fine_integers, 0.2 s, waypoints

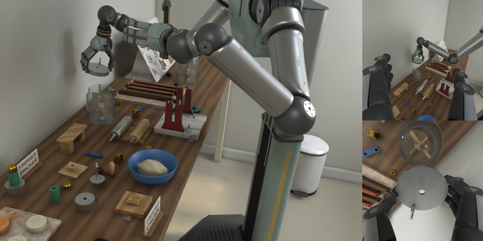R 655 -256 214, 22 -2 -98, 88 44 19, 99, tips 0 -60 145, 23 52 147, 0 57 147, -23 52 147. L 439 225 504, 29 -95 -13, -95 -28 -11, 126, tips 0 76 145, 23 -74 147, 0 -74 147, -23 -74 147. Base. Camera 475 1311 792, -11 -88 -47, -99 10 6
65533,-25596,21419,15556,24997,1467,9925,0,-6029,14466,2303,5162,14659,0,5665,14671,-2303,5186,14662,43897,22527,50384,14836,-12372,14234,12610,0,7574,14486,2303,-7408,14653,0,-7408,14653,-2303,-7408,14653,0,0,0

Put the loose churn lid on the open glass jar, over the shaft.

67151,-23769,20595,14445,27337,247,8428,0,-3332,14470,2303,3509,14648,0,4310,14761,-2303,3630,14655,43918,22494,50382,14827,-12389,14237,12610,0,7576,14485,2303,-7410,14652,0,-7410,14652,-2303,-7410,14652,-2,18,0
